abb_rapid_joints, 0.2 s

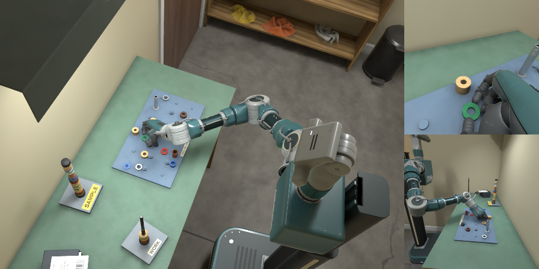R joints 32 50 -47 101 13 -71 111, 609 -270 8, 42 24 -88, 55 -83 3, 14, tips 17 26 107, 17 66 107, 7 44 69, -10 40 62, -21 40 56. Torso joints 645. Camera 335 460 1332, 3 -52 -85, -97 -22 10
MoveAbsJ [32.4,50.1,-46.8,101.4,12.7,-70.6,111.2], vmax, fine, tool0;
g_MoveTo 14.5;
Set_thumb [17.2,25.5,106.6];
Set_index [17.4,65.9,107.4];
Set_middle [6.5,44.1,69.2];
Set_ring [-10.0,40.2,61.5];
Set_little [-21.1,39.6,55.9];
Set_torso [644.7];

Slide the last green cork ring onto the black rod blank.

MoveAbsJ [32.7,50.3,-46.6,101.8,13.4,-71.1,110.8], vmax, fine, tool0;
g_MoveTo 0.0;
Set_thumb [17.1,28.3,104.9];
Set_index [18.4,61.9,106.4];
Set_middle [6.5,44.1,68.1];
Set_ring [-10.0,41.2,60.4];
Set_little [-21.0,40.6,54.4];
